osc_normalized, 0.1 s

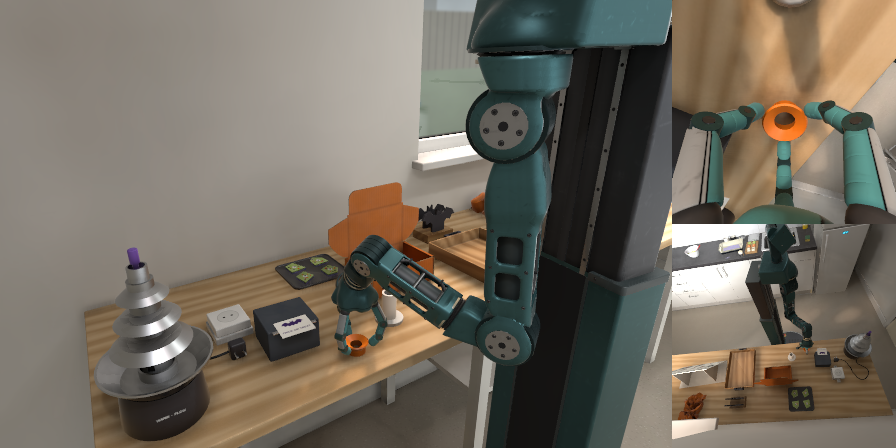R 214 -248 810, 0 0 -100, -6 100 0, 55, tips 0 -35 152, 31 18 153, -32 18 153. Base. Camera 548 474 1387, -35 -86 -36, -92 39 -3

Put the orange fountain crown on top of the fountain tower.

[0.000, 0.000, 0.000, 0.000, 0.000, 0.000, 0.51, 0.000, 0.000, 0.000, 0.006, 0.003, 0.000, 0.000, 0.000, 0.000, 0.000, 0.000, 0.000]
